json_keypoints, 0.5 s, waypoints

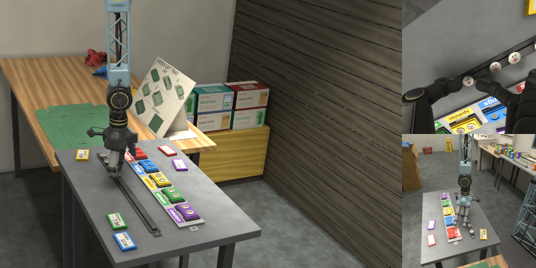R 567 -229 25, 2 2 -100, 74 68 3, 25, tips 0 -25 158, 30 122 159, 0 23 160, -30 124 157. Camera -317 -1491 846, 65 65 -39, 73 -68 10
{"arm": {"points": [564.3, -231.2, 144.9, 550.6, -243.8, 24.3, 583.6, -213.4, 25.7], "thumb": [0.0, -25.3, 157.6], "index": [30.3, 122.5, 159.0], "middle": [0.0, 22.8, 160.2], "ring": [-30.3, 124.4, 156.7]}}

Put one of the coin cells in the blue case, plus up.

{"arm": {"points": [564.1, -230.9, 137.0, 555.5, -238.9, 16.6, 578.4, -217.8, 17.6], "thumb": [0.0, -20.3, 157.3], "index": [30.3, 124.1, 157.4], "middle": [0.0, 15.0, 160.2], "ring": [-30.3, 123.8, 157.4]}}
